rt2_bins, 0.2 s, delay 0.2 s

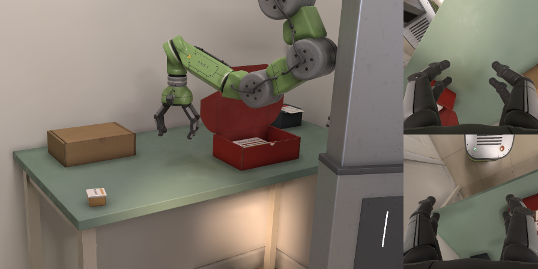R 383 -180 141, 0 0 -100, 0 100 0, 126, tips 18 -74 147, 18 74 147, -18 74 147, -18 -74 147. L 355 424 141, 0 -1 -100, 45 89 -1, 77, tips 18 47 147, 18 -47 147, -18 -46 147, -18 47 147. Base. Camera -1239 690 634, 93 -20 -30, -20 -98 3

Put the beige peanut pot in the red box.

0 128 128 128 128 128 128 0 128 128 128 128 128 128 128 128 128 128 128 128 99 153 128 127 129 145 98 128 128 128 128 128 128 128 128 128 128 128 128 128 128 128
